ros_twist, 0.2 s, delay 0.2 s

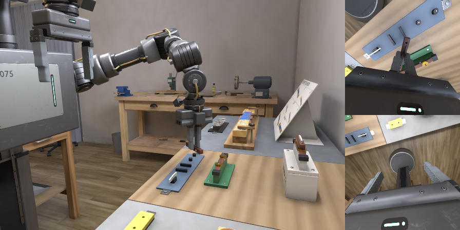R 377 -91 334, 0 0 -100, 0 -100 0, 110. L 553 234 95, 0 -1 -100, 69 72 -1, 12. Base. Camera 779 -487 339, -38 91 -19, 92 38 -3

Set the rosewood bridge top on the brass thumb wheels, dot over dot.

right_twist: {linear: {x: 0.000, y: 0.000, z: 0.000}, angular: {x: 0.00, y: 0.00, z: 0.00}}
right_gripper: {position: 0.110}
left_twist: {linear: {x: 0.076, y: 0.003, z: 0.003}, angular: {x: 0.00, y: 0.01, z: 2.04}}
left_gripper: {position: 0.007}
cmd_vel: {linear: {x: 0.000, y: 0.000}, angular: {z: 0.00}}
